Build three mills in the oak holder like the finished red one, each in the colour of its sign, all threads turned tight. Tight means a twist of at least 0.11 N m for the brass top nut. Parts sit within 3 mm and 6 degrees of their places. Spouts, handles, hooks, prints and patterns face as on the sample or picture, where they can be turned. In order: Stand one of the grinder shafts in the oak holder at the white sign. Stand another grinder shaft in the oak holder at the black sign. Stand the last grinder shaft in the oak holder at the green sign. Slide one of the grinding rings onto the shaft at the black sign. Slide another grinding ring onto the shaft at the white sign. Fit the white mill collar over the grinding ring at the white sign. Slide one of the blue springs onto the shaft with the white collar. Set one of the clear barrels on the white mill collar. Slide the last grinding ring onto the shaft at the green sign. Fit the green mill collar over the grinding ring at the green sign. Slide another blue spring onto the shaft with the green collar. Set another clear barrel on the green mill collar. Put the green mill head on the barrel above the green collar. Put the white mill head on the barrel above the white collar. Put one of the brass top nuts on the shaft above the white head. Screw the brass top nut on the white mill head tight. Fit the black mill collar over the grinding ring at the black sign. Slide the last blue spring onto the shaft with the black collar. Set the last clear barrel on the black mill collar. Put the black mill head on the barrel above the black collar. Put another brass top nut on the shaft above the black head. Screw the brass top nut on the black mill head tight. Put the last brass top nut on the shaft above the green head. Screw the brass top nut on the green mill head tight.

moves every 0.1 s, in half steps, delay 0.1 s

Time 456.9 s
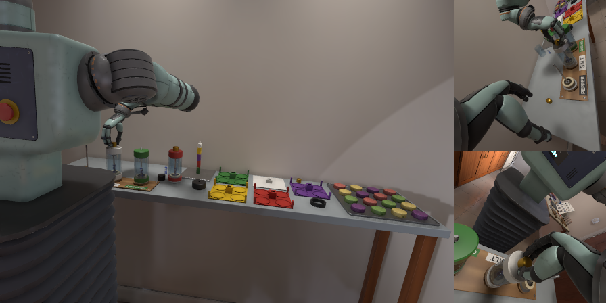C514 R397559488500600500450500413018t513522604i520553605m506553606e467510471 L333548493500600500427500431068t513501604i520420606m505420605e260478437

R502498500500530500500t501511498i499499499m499494498
R502498498500560500500t501511498i499499499
R504498497500582500500i500497499
R504498497500596500500t501510498i499496499m500494498
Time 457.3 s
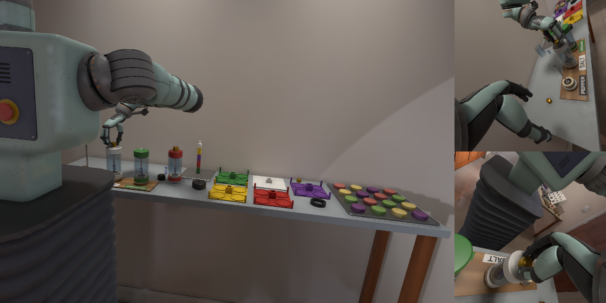C514 R397559488501600500425501433015t513525604i520553605m505552605e476511468 L333548493500600500427500431068t513501604i520420606m505420605e260478437

R502498498500602500500i499495499m500493498
R502498498502602502500t501512497i499495498
R502498498502602502500
R502498498500602502500m500493497
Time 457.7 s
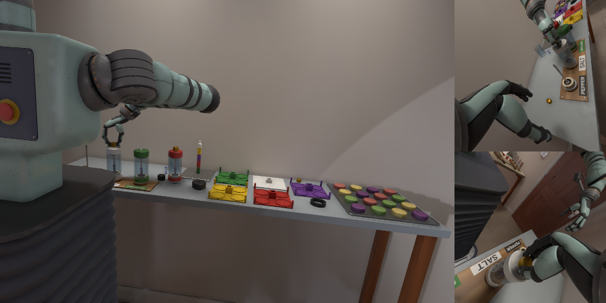C514 R397559488501600501400501494015t513525604i520553605m505552606e486508463 L333548493500600500427500431068t513501604i520420606m505420605e260478437

R501500496500602500500
R502498498500602500500
R500498498502602502500
R500498498502604502500
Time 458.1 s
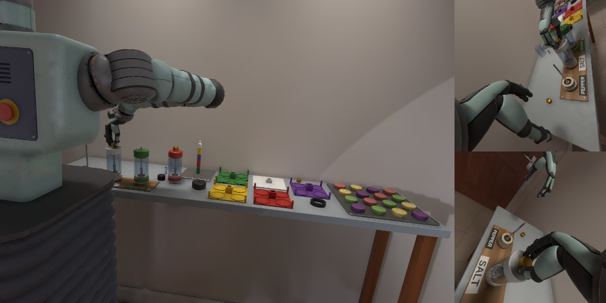C514 R397559488501600499431501572015t513525604i520552605m506552605e486506464 L333548493500600500427500431068t513501604i520420606m505420605e260478437

R500498500502604500500
R500498498502600498500
R502496498502590498500
R502496498502574498500
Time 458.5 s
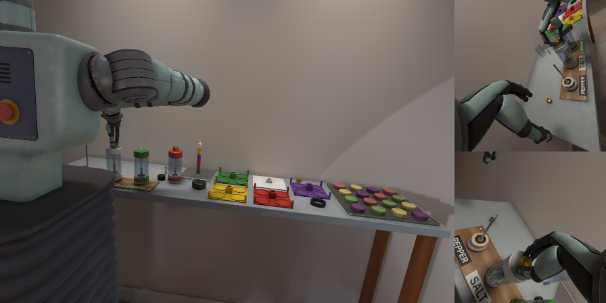C514 R397559488499600500491500600015t513525604i520552605m506552605e474504470 L333548493500600500427500431068t513501604i520420606m505420605e260478437

R502496498502542498500
Rt501509497i499497499m500495498
R504498497500502498500t500503500i500499500m500498500
Rt500499500i500501500m500501500
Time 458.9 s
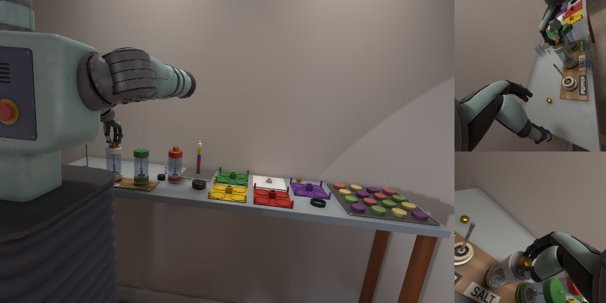C514 R397559488500600501526499597015t513524604i520553605m506552606e464499473 L333548493500600500427500431068t513501604i520420606m505420605e260478437

Rt500499500i500501500m500501500
Rt500498500i500502500m500502500
Rt500498500i500503500m500503500
Rt500496500i500504500m500504500
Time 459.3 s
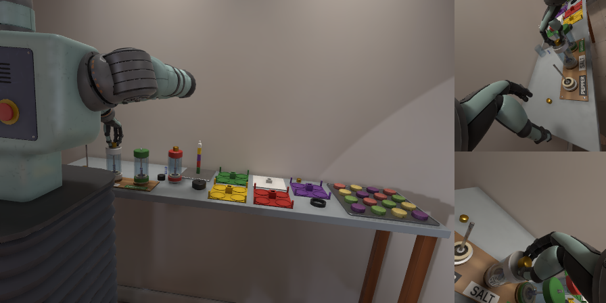C514 R397559488500600500526500597019t512522605i520554605m506554606e463499473 L333548493500600500427500431068t513501604i520420606m505420605e260478437

Ri500502500
Rt500498499i500502500m500504499
Rt501500500
hold
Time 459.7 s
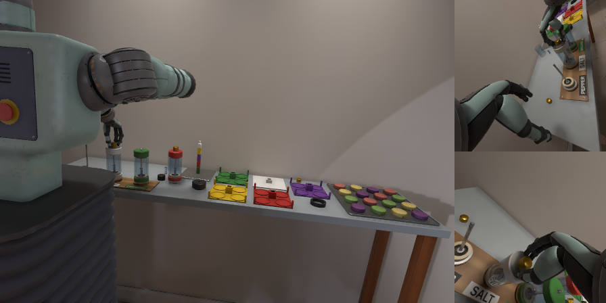C514 R397559488500600500526499597026t512519605i520557605m506558606e463499473 L333548493500600500427500431068t513501604i520420606m505420605e260478437

Ri500501500
R502496498500496500500
R502496498500470500500
R502498498500440500500
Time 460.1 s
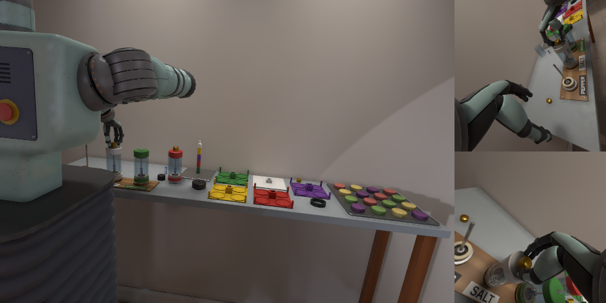C514 R397559488500600500525499597027t513520605i520558605m506560605e464499473 L333548493500600500427500431068t513501604i520420606m505420605e260478437

R504498497500418502500
R504498497498404502500
R504498497500398500500
R502496498500396500500
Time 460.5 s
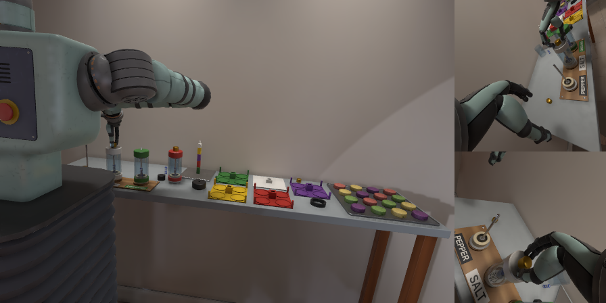C514 R397559488501600499459501591027t513520605i520559605m506560605e483508465 L333548493500600500427500431068t513501604i520420606m505420605e260478437

R499496496500396502500
R500496498500398502500
R500496500498398502500
R500496500498398502500
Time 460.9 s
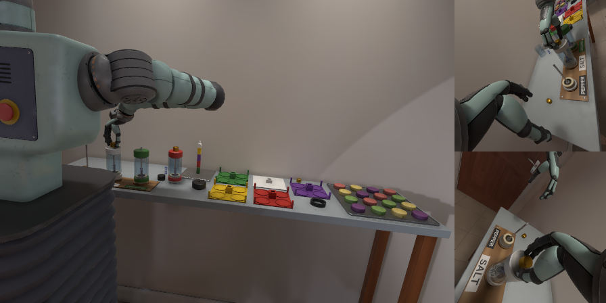C514 R397559488502600501407502536027t513520605i520559605m506560605e489505462 L333548493500600500427500431068t513501604i520420606m505420605e260478437

R500494500498398502500
R500494498498398502500
R500496498500396502500
R499496496500398500500
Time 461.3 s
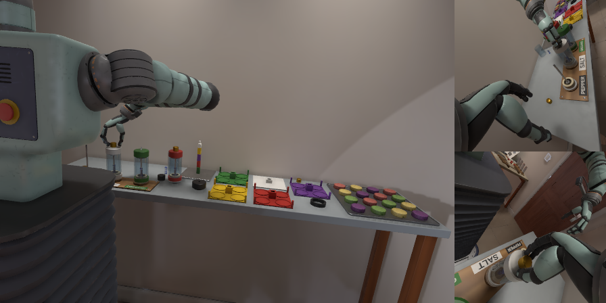C514 R397559488500600500408500461027t513520605i520559605m506560605e479509466 L333548493500600500427500431068t513501604i520420606m505420605e260478437

R499496496500410500500
R499496496500428500500
R502496498500458500500
R504498497502486498500
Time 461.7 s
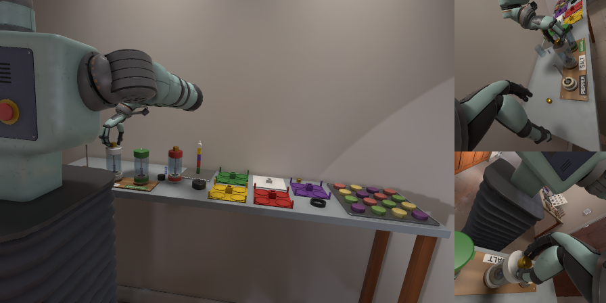C514 R397558488499600500444500417027t513520605i520559605m506560605e469509471 L333548493500600500427500431068t513501604i520420606m505420605e260478437

hold
hold
Rt500504500i500499501m500498501
R502498500t500506500i500496501m500496501
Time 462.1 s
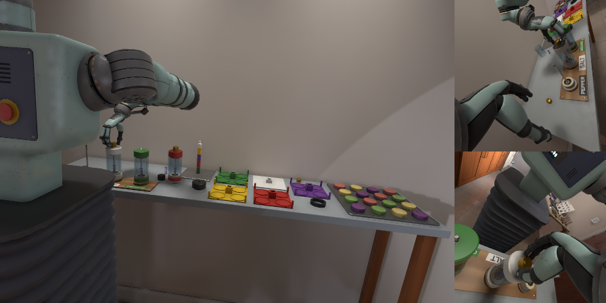C514 R397558488500600500450500414027t513520605i520559605m506560605e467509471 L333548493500600500427500431068t513501604i520420606m505420605e260478437

R502498500498500500500i500496500m500495500
R502498498t499505500i500494500m500494500
Rt499505500i500493500m500494500
Rt499500500i500496500m500499500
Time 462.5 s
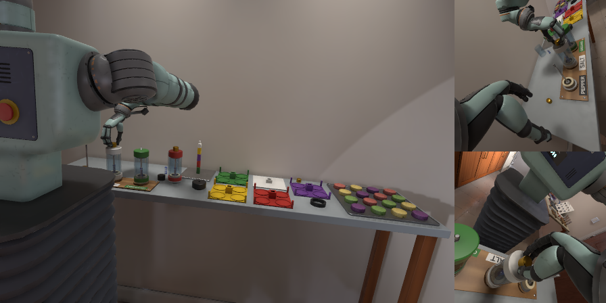C514 R397559488500600499450500414017t513525605i520554606m506555606e467509471 L333548493500600500427500431068t513501604i520420606m505420605e260478437

R502498498t500505498i499498499m499498498
R502498498502506500500t501511496i499497498m499496497
R502498498502530500500t502515495i499496498m499494497
R502498498500558500500t501513496i499495498
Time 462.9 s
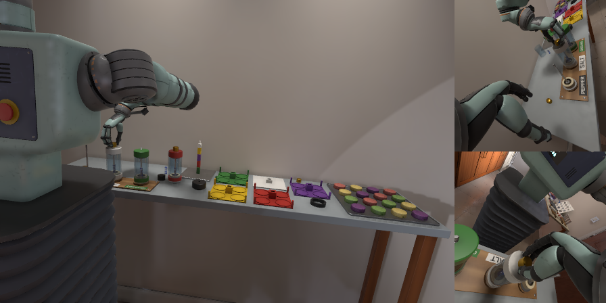C514 R397559488500600500445500416015t513526604i520554605m505554605e469509471 L333548493500600500427500431068t513501604i520420606m505420605e260478437

R504498497500582500500i499494498
R504498497500596500500
R502498498500602502500
R502498498502602502500
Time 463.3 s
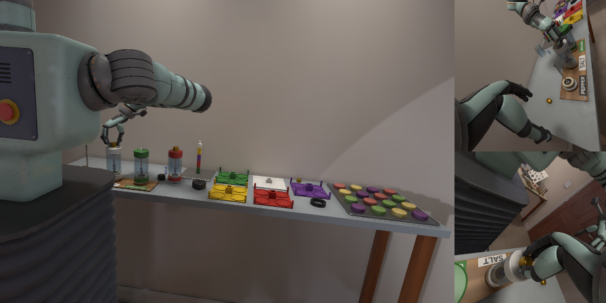C514 R397559488501600500406501466014t512527604i520553605m505554605e483508464 L333548493500600500427500431068t513501604i520420606m505420605e260478437

R502498498502602500500
R502498498500602500500
R499498496500602502500
R500498498500602502500
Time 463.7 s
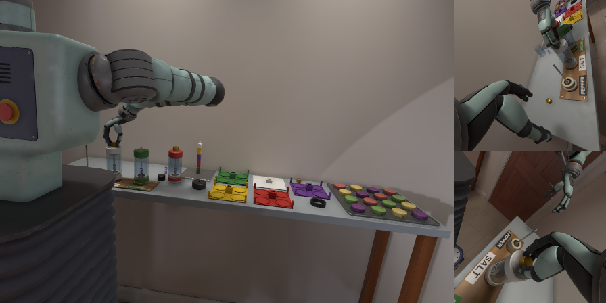C514 R397559488501600500405501532014t512527604i520553605m505554605e489502462 L333548493500600500427500431068t513501604i520420606m505420605e260478437

R500498500500604502500
R502498500502604500500
R502498500502604498500
R500498500502602498500
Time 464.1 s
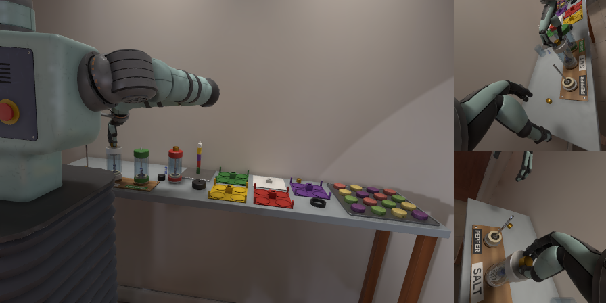C514 R397559488500600499464501593014t512527604i520553605m505554605e478503468 L333548493500600500427500431068t513501604i520420606m505420605e260478437

R500496500502590498500
R502496498502574498500
R502496498502542498500
R504496497500514498500t502509498i499495499m500496499
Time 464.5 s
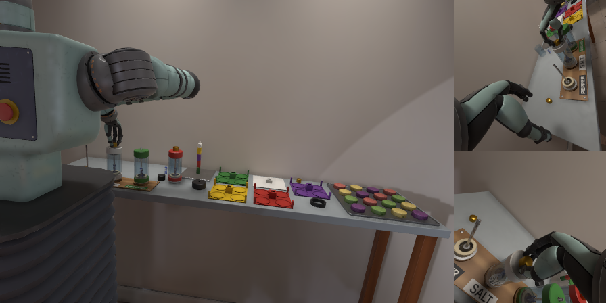C514 R397559488499600500520500598014t512527604i520553605m505554605e465498473 L333548493500600500427500431068t513501604i520420606m505420605e260478437

Rt501503500i500498500m500499500
Rt500499500i500501500m500501500
Rt500499500i500501500
R500498498t500498500i500502500m500502500
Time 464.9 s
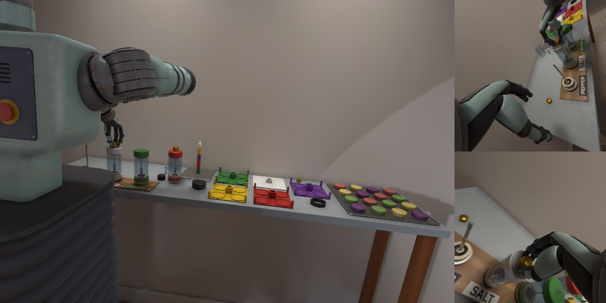C514 R397559488500600500526500596016t512525605i521554606m505555605e463497473 L333548493500600500427500431068t513501604i520420606m505420605e260478437

Rt500498500i500503500m500503500
Rt500497500i500504500m500504500
Rt500497500m500502500
hold
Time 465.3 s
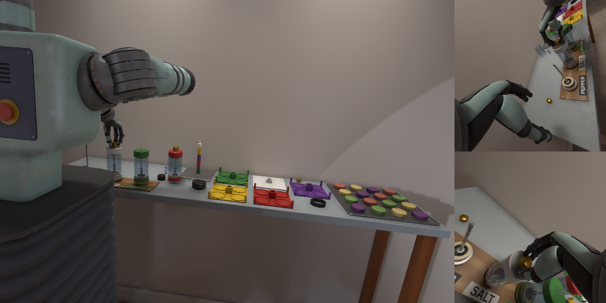C514 R397559488500600500526500596023t512522605i521558605m505558605e463497473 L333548493500600500427500431068t513501604i520420606m505420605e260478437

hold
hold
Rt501499500
R502498498500496500500m500501500
R502498498500470500500i499500500
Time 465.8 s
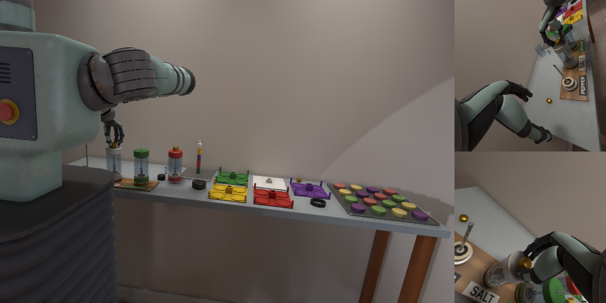C514 R397559489500600500525500597025t512520605i521559605m505558605e463497473 L333548493500600500427500431068t513501604i520420606m505420605e260478437

R502498498500442500500
R504498497500420502500
R504498497500406502500
R504496497500400502500
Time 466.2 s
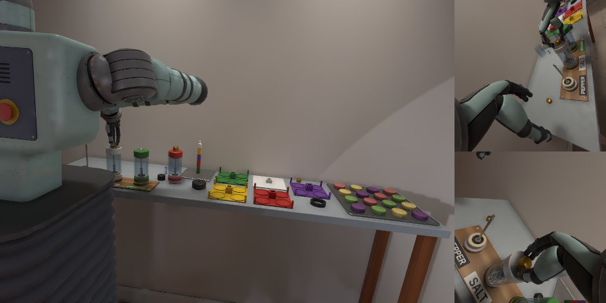C514 R397559488500600499479501598026t513520605i520559605m505559605e474504469 L333548493500600500427500431068t513501604i520420606m505420605e260478437

R502496498500398502500
R500498498500398500500
R500496498500398500500
R500496498498398502500
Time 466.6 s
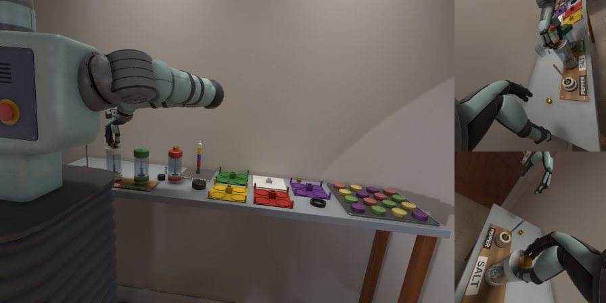C514 R397559488502600500412502547026t513520605i520559605m505559605e488504462 L333548493500600500427500431068t513501604i520420606m505420605e260478437

R500496500499400504500
R500494500498400502500
R500494498498400502500
R500496498500398502500
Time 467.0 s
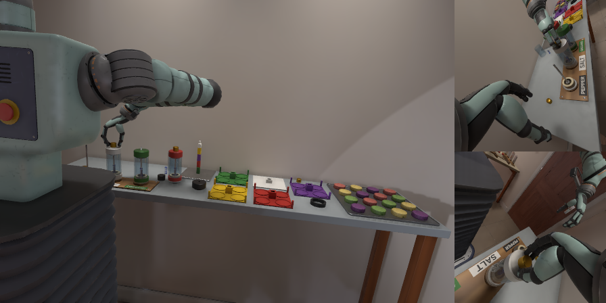C514 R397559489501600500402501483026t513520605i520559605m505559605e486505464 L333548493500600500427500431068t513501604i520420606m505420605e260478437

R499496496500400502500
R499496496500412500500
R499496496500428500500
R502496498500458500500
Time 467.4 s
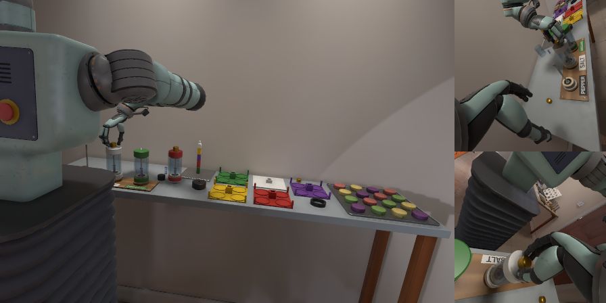C514 R397558488499600500436499423026t513520605i520559605m505559605e473508469 L333548493500600500427500431068t513501604i520420606m505420605e260478437

R504498497502486498500
hold
hold
Rt500503500i500497500m501497500
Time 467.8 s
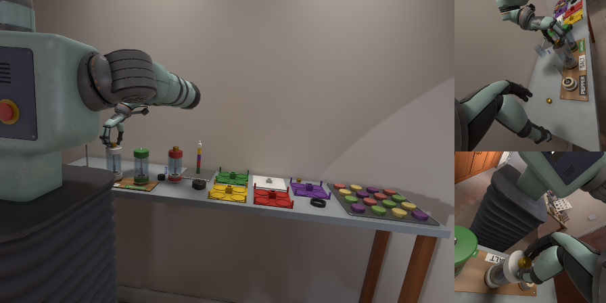C514 R397558488500600500446500416026t513520605i520559605m505559605e468508471 L333548493500600500427500431068t513501604i520420606m505420605e260478437

R502498498t500505500i500494500m501495500
Rt500505500
Rt500505500i500494500m500495500
Rt500500499i500499500m500495500
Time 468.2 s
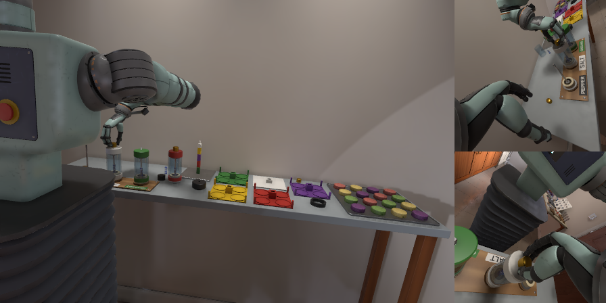C514 R397558488500600500446500416018t513524605i520554606m506554606e468508471 L333548493500600500427500431068t513501604i520420606m505420605e260478437

Rt500502499i500498499m500499499
R502500498t501508498i500496499m499498499
R502500498500504500500t501513497i499494498m499497498
R502498498500530500500t501510498i499496499
R502498498500560500500i499495499
